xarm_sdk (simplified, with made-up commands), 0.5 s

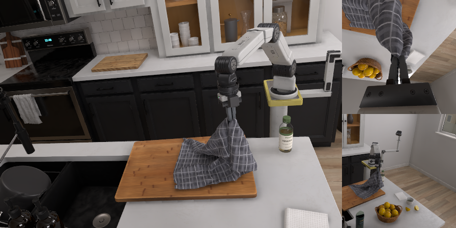R 621 -255 290, 9 4 -99, -42 91 0, 3. Camera 1486 -233 819, -84 -23 -49, -17 97 -16
arm.set_servo_cartesian([621.2, -254.8, 290.4, 180.0, 5.9, -155.0])
arm.set_gripper_position(38)

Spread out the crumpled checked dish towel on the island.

arm.set_servo_cartesian([633.3, -275.0, 331.7, 179.8, 8.2, -164.9])
arm.set_gripper_position(54)
